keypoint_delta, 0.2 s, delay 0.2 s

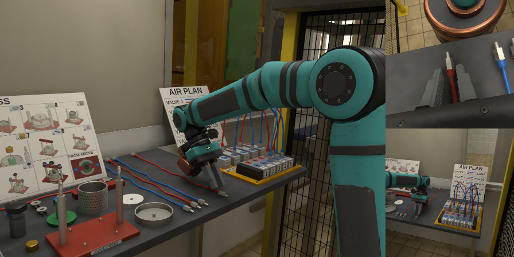R 88 369 885, 42 81 -42, -71 0 -70, 22. Base. Camera 402, 1 22 97, 100 -4 0

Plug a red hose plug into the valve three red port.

R504517500498501496497501497 B500500500
